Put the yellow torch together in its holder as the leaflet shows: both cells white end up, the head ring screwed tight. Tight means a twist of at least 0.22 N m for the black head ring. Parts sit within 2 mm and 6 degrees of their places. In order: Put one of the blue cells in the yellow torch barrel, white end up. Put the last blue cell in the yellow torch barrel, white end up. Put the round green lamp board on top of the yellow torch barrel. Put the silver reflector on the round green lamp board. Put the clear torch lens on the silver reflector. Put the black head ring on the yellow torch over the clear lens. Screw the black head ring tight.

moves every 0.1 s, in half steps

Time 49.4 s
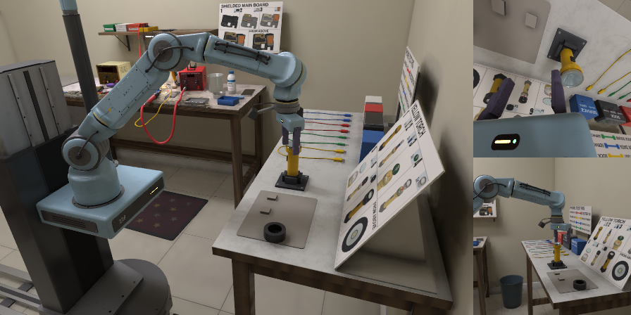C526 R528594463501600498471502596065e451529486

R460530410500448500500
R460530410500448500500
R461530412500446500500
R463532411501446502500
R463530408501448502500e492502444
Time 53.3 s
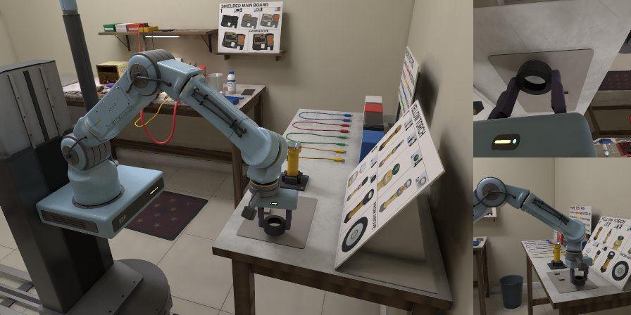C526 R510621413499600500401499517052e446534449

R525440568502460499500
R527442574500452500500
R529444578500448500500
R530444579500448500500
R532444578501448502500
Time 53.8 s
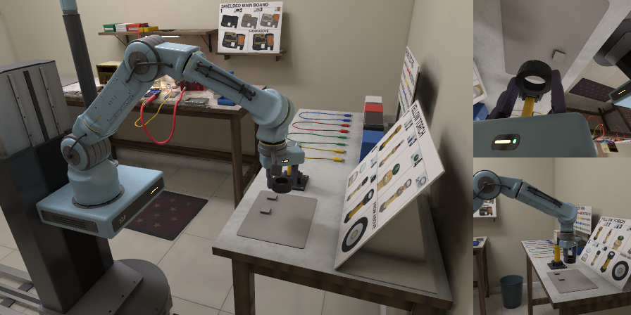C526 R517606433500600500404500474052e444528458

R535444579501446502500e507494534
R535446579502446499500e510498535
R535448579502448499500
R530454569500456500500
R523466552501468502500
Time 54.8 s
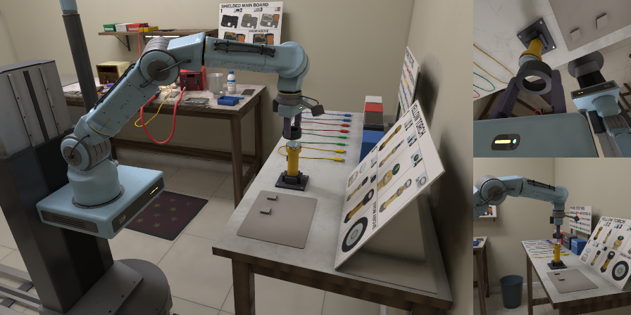C526 R531587466499600500445500416052e450532463

R514524527500480500500e516530471
R507534507502486499500e510522476
R503526500502492499500e504512485
hold
hold
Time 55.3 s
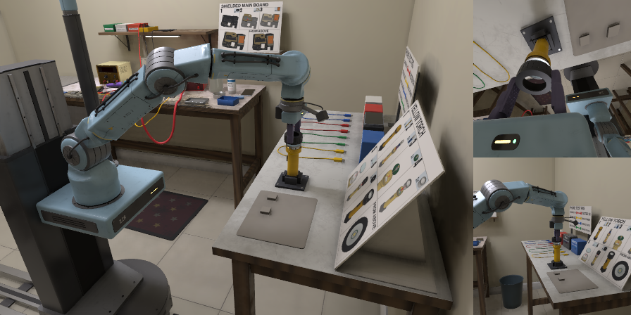C526 R533592469500600501455501411052e452537458

hold
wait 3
R502504499498500501500
R503506498496500501500
R503508498
R502506499
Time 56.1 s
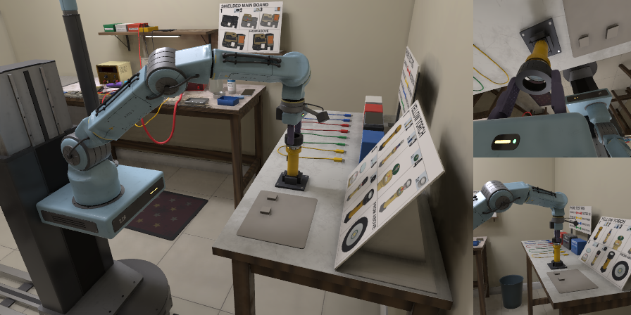C526 R534594469499600499455499411052e453538458

R500508497
R500510500
R500510500
R500512500
R500516500
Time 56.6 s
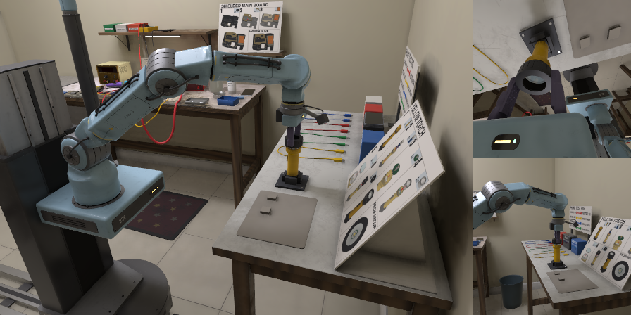C526 R533595469500600500455500411052e453538458

R500518500
R500516497
hold
hold
hold
R500500500
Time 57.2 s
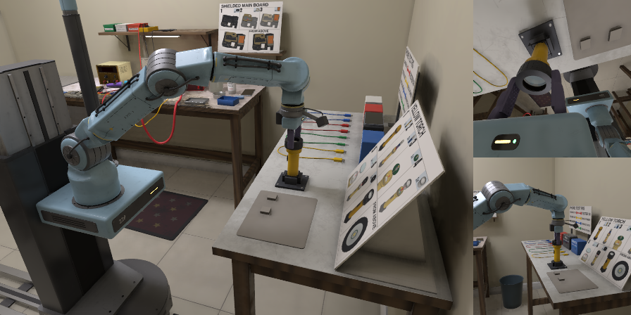C526 R534597469500600499455499411052e453538457

R500496500
hold
hold
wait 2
R501500502
R501502502
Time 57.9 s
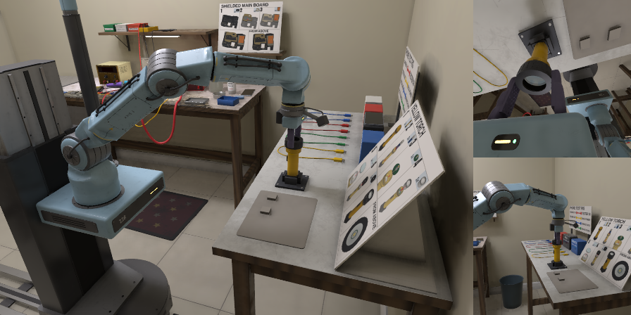C526 R534596469499600499455499411052e453538458

R500504500
R500504500
R500504500
hold
hold
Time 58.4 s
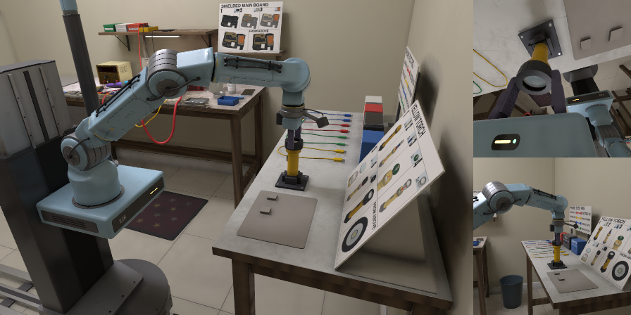C526 R534597469499600499455499411052e453539458

hold
R500504500
R500506500
hold
R498502501500502500500
R495502504500522500500
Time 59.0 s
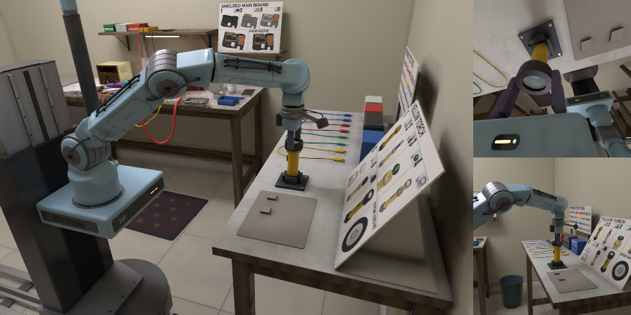C526 R534598469500600499454499411052e453538457

R492502506500546500500
R488502511500570500500
R486502515500588500500
R488502518500596500500
R492502520501598502500
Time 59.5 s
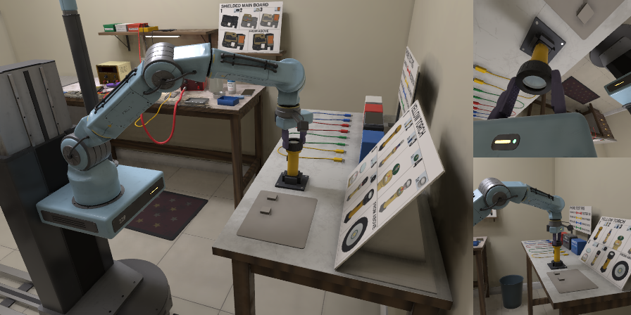C526 R531598472499600499409499458052e451534461

R496502522501600502500
R501502522500600500500e501494519
R506502523500600500500e504498519
R511502522502602499500e506500523
R514502519500604497500
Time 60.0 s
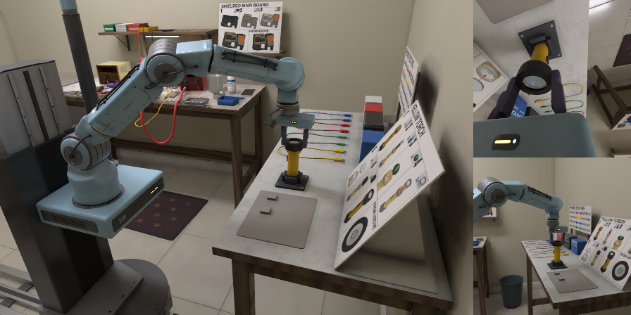C526 R531598478498600501413498549052e452533467

R517502517499604498500
R521502512500602500500
R523502508500602500500
R524502505499602498500
R526502501499602498500
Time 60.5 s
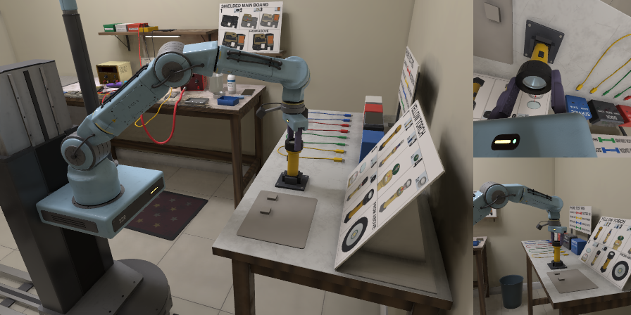C526 R536598481499600501491499600052e455536475

R524502495500602497500
R523502491500602497500
R522502486500600500500
R520502483500602500500
R516502481500604500500
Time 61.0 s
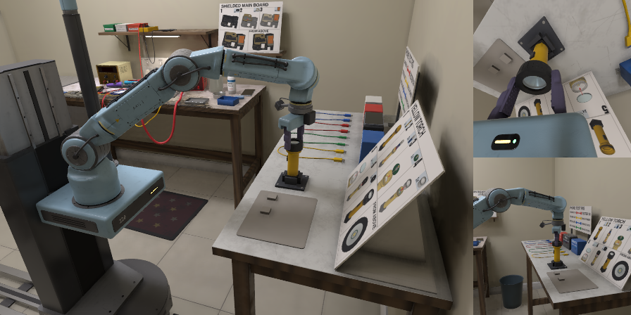C526 R541598479500600501576499565052e460541479

R512502479499602498500
R508502477499602498500
R504502475500602500500e502506499
R500502476500602500500e500500497
R495502476500602500500e495494504
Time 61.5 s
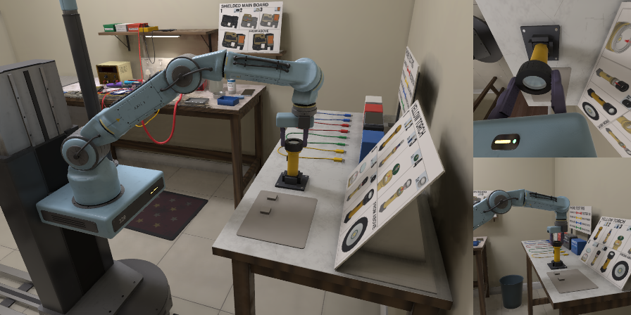C526 R543598473501600500597499475052e461543481

R490502480499600498500e493490510
R487502482499602498500e489486513
R484502485500602500500
R481502487500602500500
R480502492500602500500
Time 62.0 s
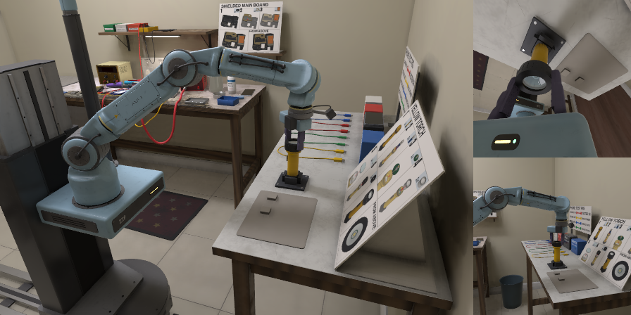C526 R539598469500600500536499407052e459539484

R478502496500602500500
R477502502498602501500
R479502505498600501500
R483502507500586500500e494494539
R487502507500564500500e499502543
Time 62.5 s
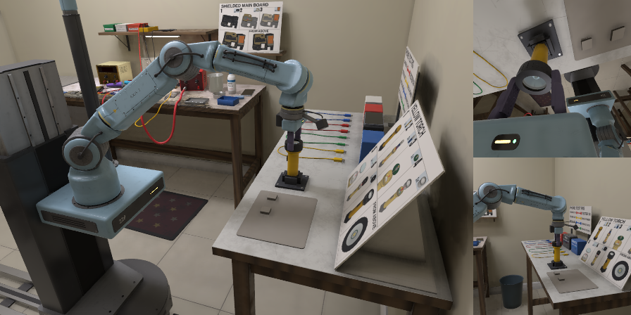C526 R533598469500600499448499414052e456536493

R495502506500538500500e501506532
hold
R500502500500502500500
hold
R500502500500500500515
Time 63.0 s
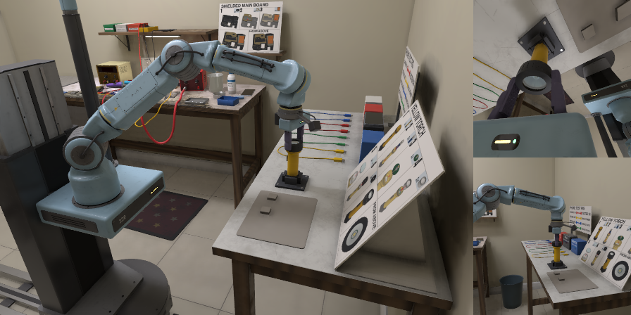C526 R532598470499600499434499425052e456537497

R501502502500498500510
hold
hold
hold
R501500494500486500500e501504502
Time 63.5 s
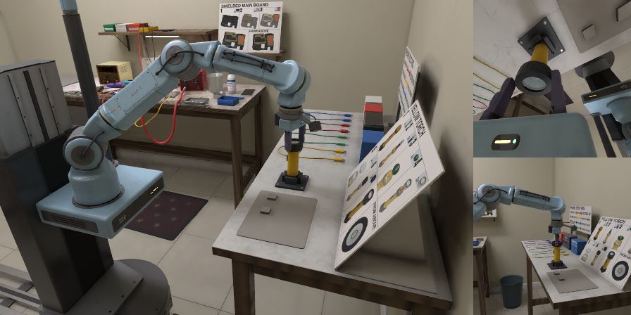C526 R532599470499600499436499424062e456537497

R502500489502470499500
R509500489502448499500
R515498489502426499500
R523500494500408500500
R526500496500398500500
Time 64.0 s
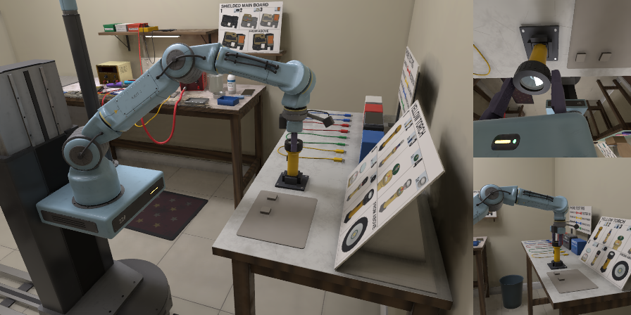C526 R536599467500600500494500400062e458538491

R528502502500392500500
R527502507500390500500
R524500512500392500500
R522500516500394500500
R518500522500392500500
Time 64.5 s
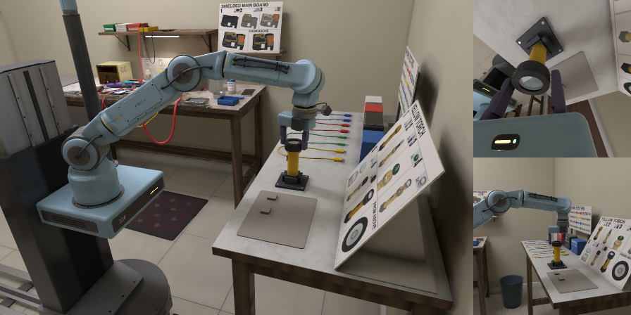C526 R543599470500600500582500442062e462544484

R513500525500390500500
R507500527500390500500
R503500528500390500500
R497500530500386500500
R490500527500386500500
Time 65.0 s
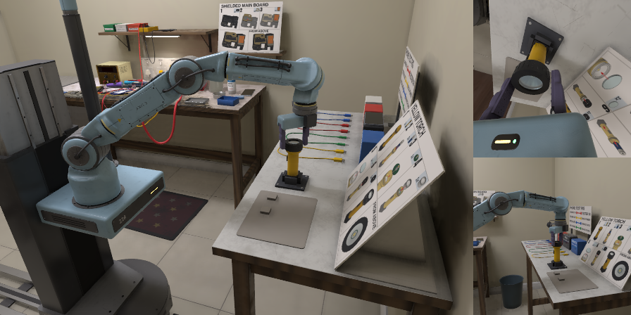C526 R543599478500600500590500543062e462545483

R485500523500386500500
R480500520500388500500
R475500516500386500500
R471500511500386500500
R471500504500388500500
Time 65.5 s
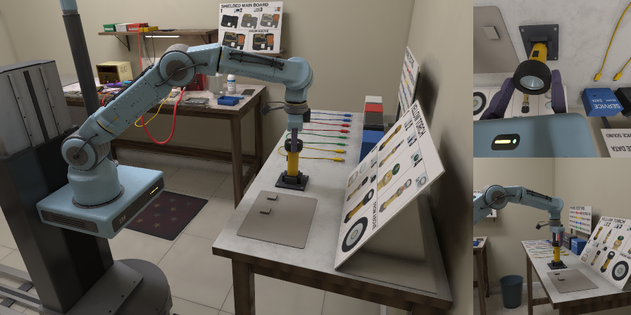C526 R537599482500600500507500600062e457537480

R472498498500388500500
R473498493500386500500
R475500486500388500500
R480500482500392500500
R485500479500394500500
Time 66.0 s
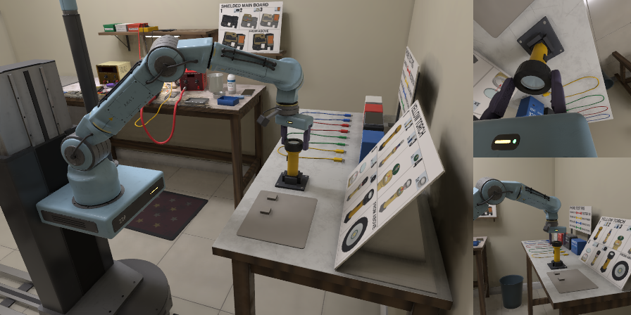C526 R531599479500600500417500556062e451531472

R488500477502396499500
R491500474502400499500
R496500474500402500500
R502500476500402500500
R508500477500404500500
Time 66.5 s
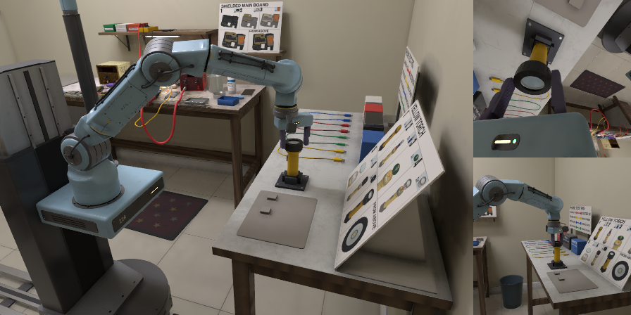C526 R530599472500600500406500466062e450532464

R509500479500412500500e508520467
R512502486500422500500
R512502489500442500500
R508500497500472500500
hold
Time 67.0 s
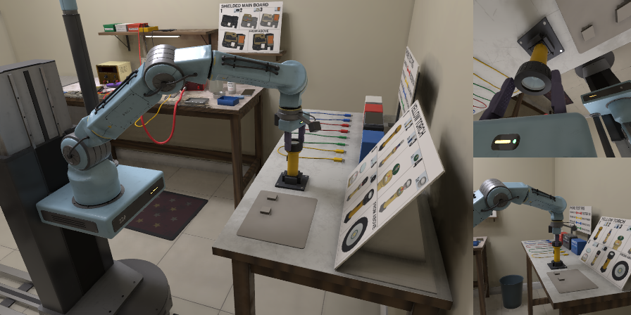C526 R532599469500600500435500424062e452536459

R500500500
hold
R500500500500500500482
R501500502
hold
hold
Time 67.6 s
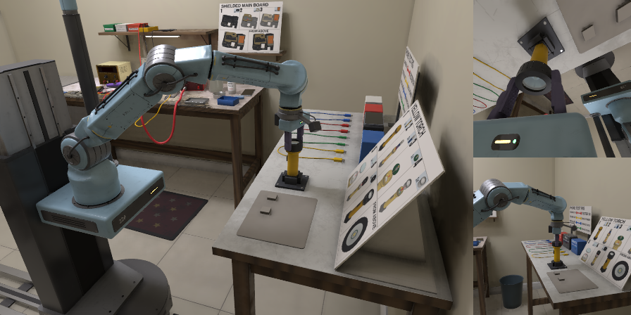C526 R532599469500600500435500424052e452536459

R500500503500510500500
R495500506500532500500
R493502510500556500500
R491502514502578499500
R492500520500592500500
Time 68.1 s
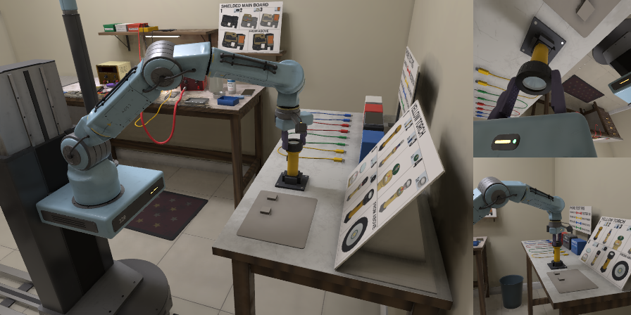C526 R530599472500600500407500463052e451534461

R496500522500598500500
R501502522499598498500
R504502522500598497500
R508502521499598498500
R513500518499598498500
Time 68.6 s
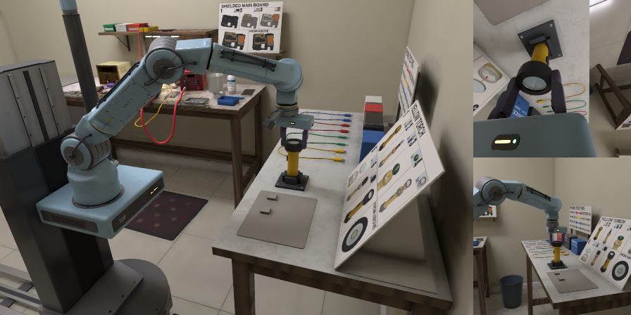C526 R531599478499600500414499551052e451531469

R516500515499598498500
R519500513499598498500
R521500509499598498500
R524500505499596498500e516516518
R523500501499596498500
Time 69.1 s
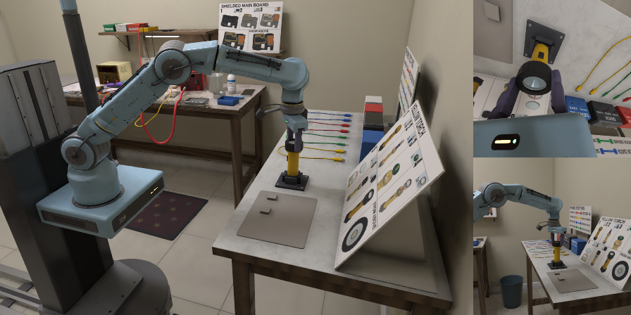C526 R535599481499600501489499599052e455534476

R525500497499598498500
R523500494499598498500
R522500489499598498500
R519500486497598500500
R517500483498598501500
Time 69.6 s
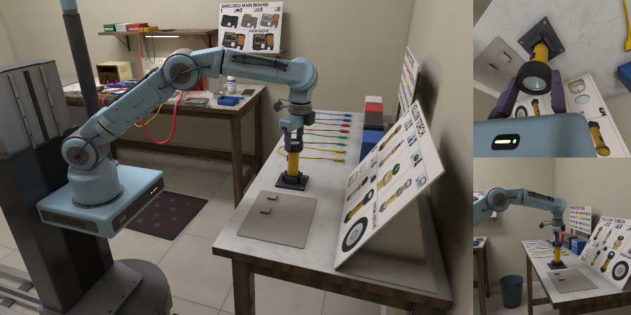C526 R541599479500600501572500569052e459540481

R513500481498598501500
R509500479500598500500
R505500476497598500500
R502500476498598501500
R498500477498598501500
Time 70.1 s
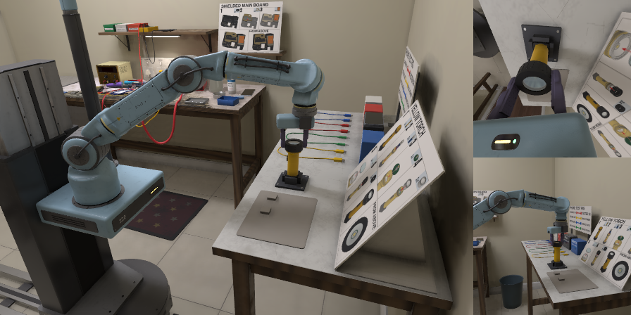C526 R543599474500600501599500484052e462544483

R494500477498596501500
R488500479500598500500
R486500481500598500500
R482500486500598500500
R480500490498598501500
